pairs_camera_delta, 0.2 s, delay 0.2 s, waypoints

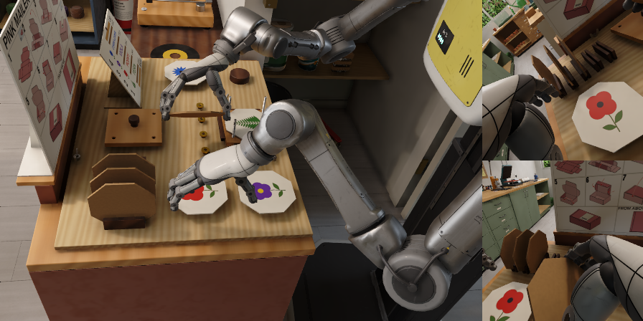R -98 -99 957, -2 100 8, -98 -1 -18, 104, tips 8 -17 129, 25 121 131, 7 118 132, -11 119 128. L -54 74 849, -11 72 69, 98 -1 17, 104, tips 7 26 126, 25 -127 126, 7 -128 125, -11 -129 122. Base. Camera 735, 11 -72 -69

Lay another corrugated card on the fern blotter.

R: position x=+79 y=-30 z=+59 rotation rx=+26.3 ry=-0.3 rz=+3.9 thumb thumb_x=-1 thumb_y=+5 thumb_z=+1 index index_x=-1 index_y=-6 index_z=+2 middle middle_x=+0 middle_y=-3 middle_z=+1 ring ring_x=+0 ring_y=-3 ring_z=+2 | L: position x=+0 y=+0 z=+0 rotation rx=+0.0 ry=+0.4 rz=+0.3 thumb thumb_x=+0 thumb_y=+0 thumb_z=+1 index index_x=+0 index_y=+0 index_z=+0 middle middle_x=+0 middle_y=-1 middle_z=+0 ring ring_x=+0 ring_y=+0 ring_z=+0 | base forward=+0 left=+0 turn_left=+0.0
